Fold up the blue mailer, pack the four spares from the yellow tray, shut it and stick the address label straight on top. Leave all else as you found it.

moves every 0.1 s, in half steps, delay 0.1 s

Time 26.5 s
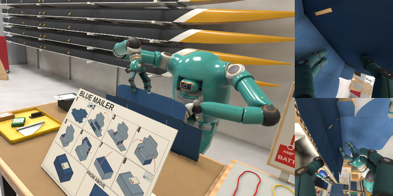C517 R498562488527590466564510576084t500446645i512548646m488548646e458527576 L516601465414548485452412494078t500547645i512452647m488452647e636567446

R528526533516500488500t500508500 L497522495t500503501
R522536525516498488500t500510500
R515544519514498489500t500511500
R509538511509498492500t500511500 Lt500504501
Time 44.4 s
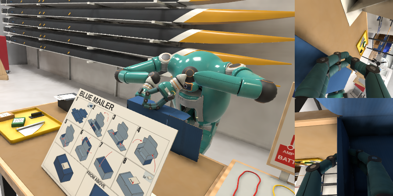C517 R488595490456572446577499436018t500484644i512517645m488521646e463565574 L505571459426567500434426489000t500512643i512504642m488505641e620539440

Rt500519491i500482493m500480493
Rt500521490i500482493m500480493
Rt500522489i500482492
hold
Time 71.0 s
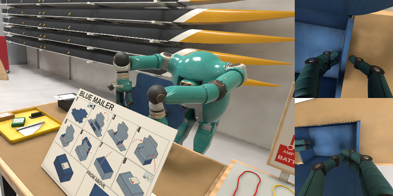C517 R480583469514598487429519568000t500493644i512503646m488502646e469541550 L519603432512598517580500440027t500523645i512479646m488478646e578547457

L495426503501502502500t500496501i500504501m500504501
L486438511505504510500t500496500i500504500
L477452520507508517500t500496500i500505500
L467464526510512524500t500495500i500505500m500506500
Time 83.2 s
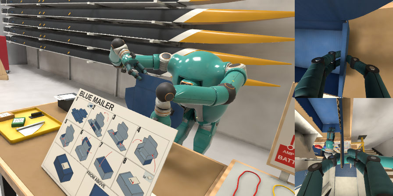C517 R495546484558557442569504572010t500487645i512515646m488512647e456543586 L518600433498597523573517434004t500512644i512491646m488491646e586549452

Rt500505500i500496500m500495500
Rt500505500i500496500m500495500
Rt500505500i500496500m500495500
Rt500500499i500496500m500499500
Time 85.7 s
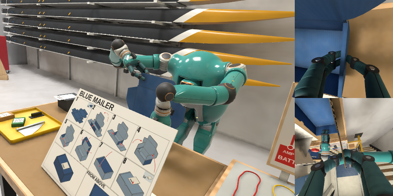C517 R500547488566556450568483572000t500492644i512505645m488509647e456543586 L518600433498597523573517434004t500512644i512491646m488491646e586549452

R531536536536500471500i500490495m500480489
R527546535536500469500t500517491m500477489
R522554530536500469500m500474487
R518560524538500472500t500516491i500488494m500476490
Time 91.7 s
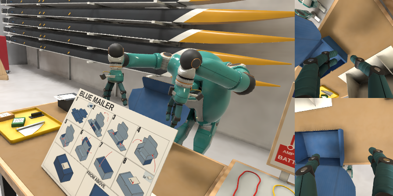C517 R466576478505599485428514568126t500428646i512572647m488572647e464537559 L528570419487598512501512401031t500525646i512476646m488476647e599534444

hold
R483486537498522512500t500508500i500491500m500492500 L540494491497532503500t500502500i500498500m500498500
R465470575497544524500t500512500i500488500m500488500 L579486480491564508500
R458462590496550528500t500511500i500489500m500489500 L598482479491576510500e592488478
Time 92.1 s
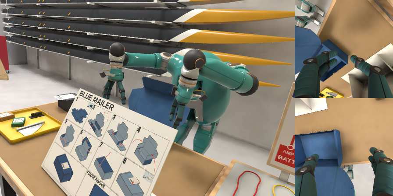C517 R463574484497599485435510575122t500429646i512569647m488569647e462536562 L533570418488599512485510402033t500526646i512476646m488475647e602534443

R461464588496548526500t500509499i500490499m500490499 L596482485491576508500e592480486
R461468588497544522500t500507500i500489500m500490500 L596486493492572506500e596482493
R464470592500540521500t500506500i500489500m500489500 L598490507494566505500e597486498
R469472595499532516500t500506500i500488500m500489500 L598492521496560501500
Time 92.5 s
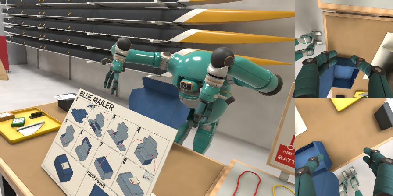C517 R455566503473596487464503593096t500441646i512555647m488555647e457530580 L554566415488599511435501424035t500527646i512475646m488474647e623531440

R472472598500524513500t500507500i500489497m500489498 L599492532494556500500
R478472602500514506500t500507499i500489492m500489493 L601492541494552498500
R483476606501508502500t500508499i500487486m500488487 L603494548494548498500
R484476608t500508498i500488487m500488486 L601494552494546498500
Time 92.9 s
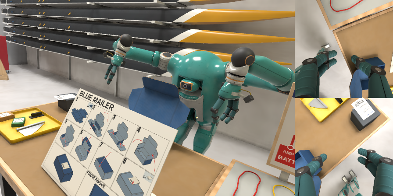C517 R449559528464593492479501598070t500451645i512537639m488538640e457523604 L579565424493599509408497460035t500527646i512475646m488474647e651528443

R486476609t500509494i500489491m500489490 L603496552495546496500
R486476609t500509491i500490497m500489496 L605496553495548496500
R486476609t500511487i500494499m500490499 L603494552494548498500
R486476609t500511490i500495500m500495500 L603494554494546498500
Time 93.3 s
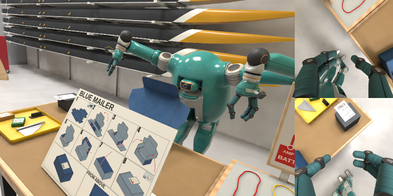C517 R447555549463593492479500598048t500461638i512526631m488526631e463515624 L599564433497600506401497490035t500527646i512475646m488474647e668521452

R486476609t500509494i500496500m500496500e595438606 L605496555495546496500e578406615
R485476611t500507498e601450593 L605494553495548496500e565412630
R486478602t500506499e596466577 L596494548494544498500e551430628
R492486562t500505500 L560496531498528499500
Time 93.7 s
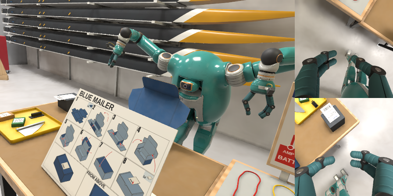C517 R444549576464593492479500598031t500473630i512521631m488521631e489501651 L624563445500600500404500529035t500527646i512474646m488474647e689498483

R496496520t500504499i500499499m500499499 L520498510500510500500
Rt500506498i500497498m500497498
Rt500501499i500499499m500499499
Rt500501501i500501501m500501501
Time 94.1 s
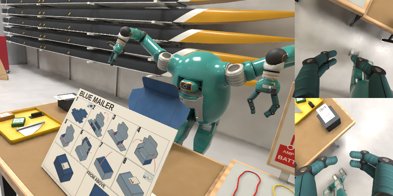C517 R444549578464593492479500598023t500479628i512520630m488519630e491500652 L627563446500600500406500533035t500527646i512474646m488474647e690496487

Rt500499501m500502501 L502500501
R499498502i500501501
hold
hold
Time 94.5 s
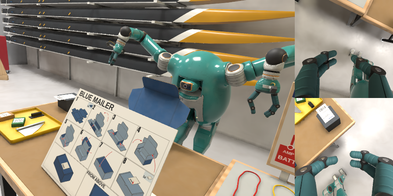C517 R444548578464593492479500598026t500478629i512521631m488521631e491500652 L627563447500600500406500533035t500527646i512474646m488474647e690496487

hold
B500499501
B502496504
B504492509
B506487513
B508483517
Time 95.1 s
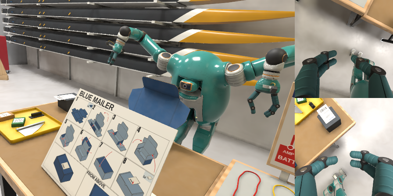C517 R442548577464593492478500598026t500478629i512521631m488521631e489500651 L627563447500600500405500531035t500527646i512474646m488474647e689496488

B511480522
B513477526
B514473529
B516470532
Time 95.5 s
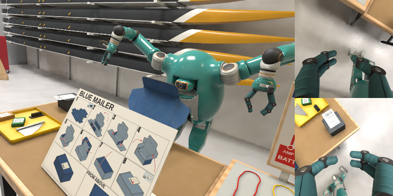C517 R433548569464593489472500596026t500478629i512521631m488521631e474500646 L626563452500600500403500525035t500527646i512474646m488474647e685496496

B517468534
B518466537
B519465538
B520464540
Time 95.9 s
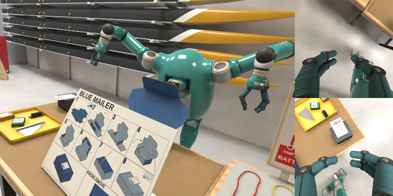C517 R419548555466593486462500593026t500478629i512521631m488521631e452500636 L622563458500600500401500515035t500527646i512474646m488474647e677496509

B521463540
B521462541
B520463541
B519464540
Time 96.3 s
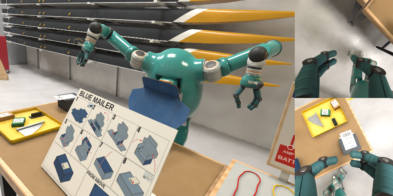C517 R404548537468593482451500587026t500478629i512521631m488521631e427500621 L618563465500600500400500503035t500527646i512474646m488474647e666496522

B519465538
B518467536
B517469534
B515471531
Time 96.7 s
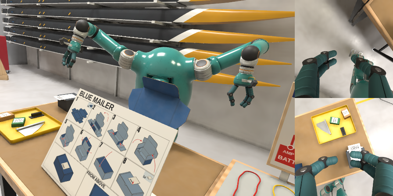C517 R391548515470593478440500580026t500478629i512521631m488521631e401500600 L613563472500600500400500490035t500527646i512474646m488474647e652496536

B514474527
B512478524
B510482520
B508485516
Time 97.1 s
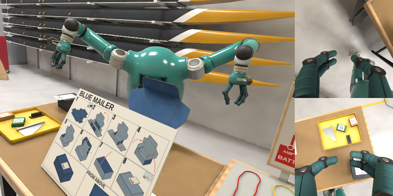C517 R384548501472593476434500575026t500478629i512521631m488521631e389500588 L609563476500600500402500482035t500527646i512474646m488474647e643496542

B505489512
B503493508
hold
hold
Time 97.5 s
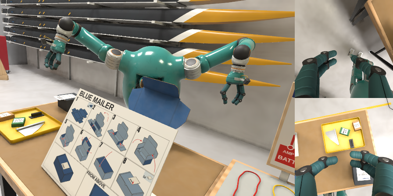C517 R382548496473593475432500573026t500478629i512521631m488521631e385500583 L607563478500600500402500479035t500527646i512474646m488474647e640496545

hold
R491536474507494492500
R481572446512488481500
R476588434513484477500
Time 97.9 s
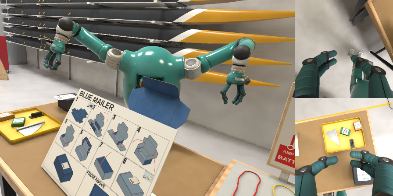C517 R381553492478595477429501571026t500478629i512521631m488521631e382502577 L608563478500600500402500479035t500527646i512474646m488474647e640496545

R478586435513484479500
R479584437513486479500
R479584437513486479500
R477586437515484479500
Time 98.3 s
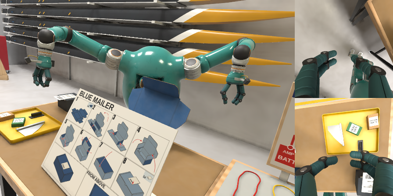C517 R376572478497599485423507563026t500478629i512521631m488521631e376511558 L608563478500600500402500479035t500527646i512474646m488474647e640496545

R481582440512486481500
R488552463508492488500
hold
hold
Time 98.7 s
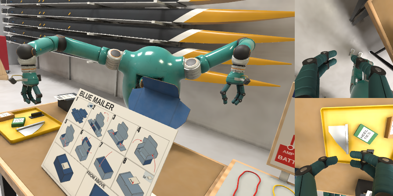C517 R373586469510599494419512557026t500478629i512521631m488521631e374520546 L607563477500600500402500479035t500527646i512474646m488474647e640496545

hold
hold
hold
R501500498
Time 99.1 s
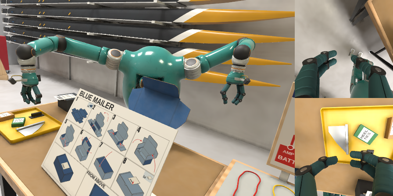C517 R373586469510599493419512557026t500478629i512521631m488521631e374520546 L607563478500600500402500479035t500527646i512474646m488474647e640496545

R499500496
R499500496
hold
hold
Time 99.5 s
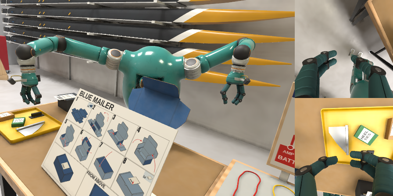C517 R373586468510599493419512557026t500478629i512521631m488521631e374520546 L607563478500600500402500479035t500527646i512474646m488474647e640496545

R499534502
R499570502
R499584502
R499580502
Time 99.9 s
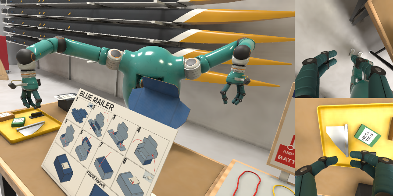C517 R373593468510599493419512557026t500478629i512521631m488521631e374522545 L608563478500600500402500479035t500527646i512474646m488474647e640496545

R499570502
R501558502e501514490
R499546502
R500532500498498499500
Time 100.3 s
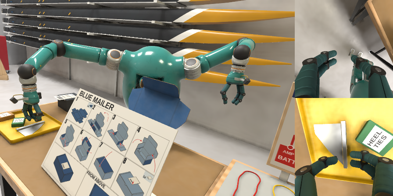C517 R373609469510599494419512557026t500478629i512521631m488521631e374527542 L607563478500600500402500479035t500527646i512474646m488474647e640496545

R500518500
R500506500500500500500
hold
hold
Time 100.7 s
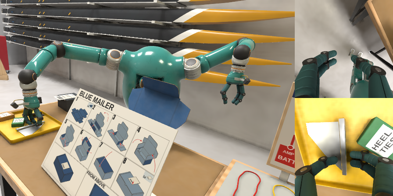C517 R373613469510599493418512556026t500478629i512521631m488521631e374528542 L607563478500600500402500479035t500527646i512474646m488474647e640496545

hold
R500502500
R500504500
R500506500
R500506500t500505500i500496500m500496500
Ri500495500m500495500
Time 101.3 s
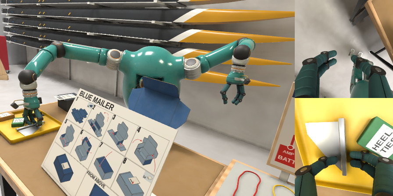C517 R373614469510599493418512556026t500478629i512521630m488521630e374529541 L607563478500600500402500479035t500527646i512474646m488474647e640496545

R502506499t500505500
Rt500503500i500496500m500496500
Ri500496501m500496501
Rt500502501i500496501m500496501
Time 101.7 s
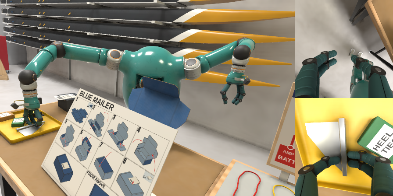C517 R373614468510599493418512556014t500483629i512515630m488515630e374529541 L608563478500600500402500479035t500527646i512474646m488474647e640496545

Rt500503501i500496501m500496501
R499506502i500501500m500500501
Rt500503501m500501500
Rt500500499i500498499m500498499
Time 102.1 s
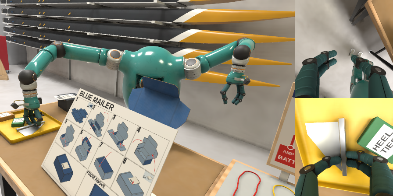C517 R373614468510599493418512556010t500486629i512514631m488514631e374529541 L608563478500600500402500479035t500527646i512474646m488474647e640496545

Rt500503498i500494498m500495498
R499506502t500505496i500491496m500492496
Rt500506497
Rt500506497i500493497
R502506501
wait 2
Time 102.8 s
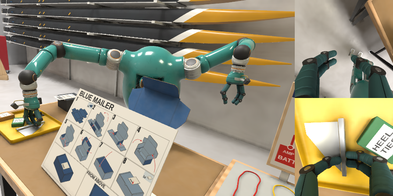C517 R373614469510599493418512556008t500486628i512512630m488512630e374529541 L608563478500600500402500479035t500527646i512474646m488474647e640496545

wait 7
R500494500
R501488498
R501480498
R500474500
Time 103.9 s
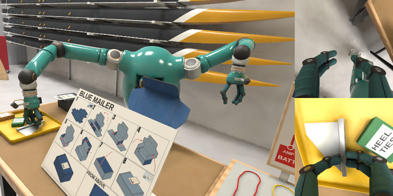C517 R373613469510599493418512556008t500486628i512511630m488511630e374528542 L607563478500600500402500479035t500527646i512474646m488474647e640496545

R500462500
R500454500
R500444500
R500438500
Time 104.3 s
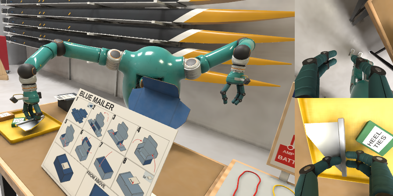C517 R373604469510599493418512556008t500486628i512511631m488511630e374524544 L607563478500600500402500479035t500527646i512474646m488474647e640496545

R500436500
R498436499
R498436499
R498438499
